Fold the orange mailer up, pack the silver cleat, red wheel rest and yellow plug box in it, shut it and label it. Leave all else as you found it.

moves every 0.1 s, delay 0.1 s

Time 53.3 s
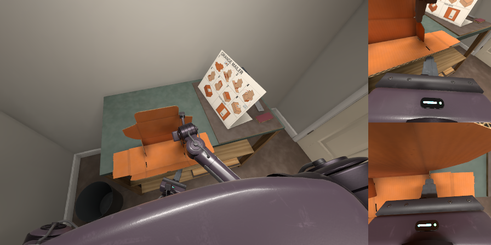C556 R499673347487590542596501528000e562622255 L498681306529537588595500469000e417615236 E484556

L496495534e499495518
L497500530e503497514
L498504524e505499510
L500504515
hold
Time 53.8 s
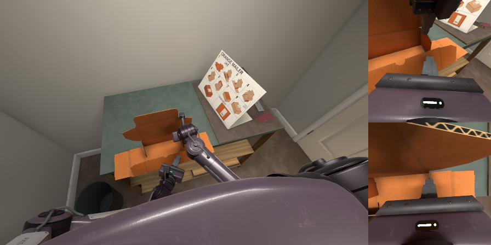C556 R499674347487590541596501528000e562622255 L496679321529536588595500469000e416612243 E484556

hold
hold
L494498482495498504500
L486497463490496509500
L477502456488496511500e479494484
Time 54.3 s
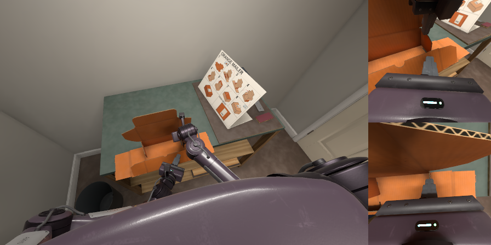C556 R498674346487590541596501529000e562622254 L494679316526542587596502471000e412611240 E484556

L473506457488496511500e481493485
L469507461488495511500e483492485
L466508464488495511500e483491485
L460508473488496511500e480488488
L455507482487496511500e477484491
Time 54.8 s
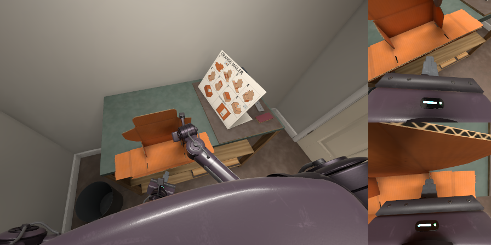C556 R498674347487590541596501528000e562622254 L477682295508564576596516476000e402606233 E484556

L453506487487495511500e477481492
L452506488488495511500e478480492
L452506488488496511500
L455505490489496510500
L471502501493498506500
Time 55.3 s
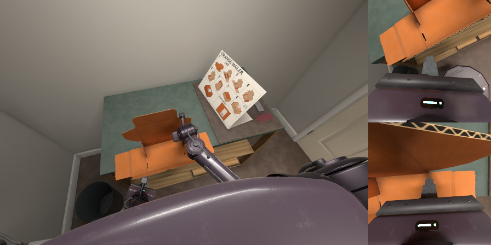C556 R498674347487590541596501528000e562622254 L453685289489579560593529478000e392597229 E484556

L487500513497500503500
L495498517498503503500
L497497515496506503500
L497496512495507503500
L498496512495507504500
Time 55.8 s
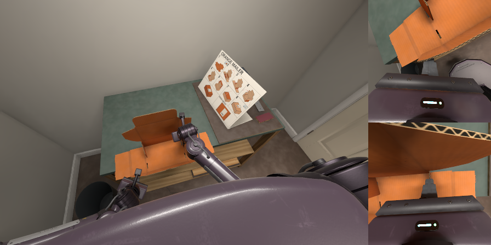C556 R498674347487590541596501528000e562622254 L444685294484583553590535473000e388592227 E484556

L500496514496508504500
L503496515496508503500
L504496514495508503500
L504496513495508504500
L505497512496508504500
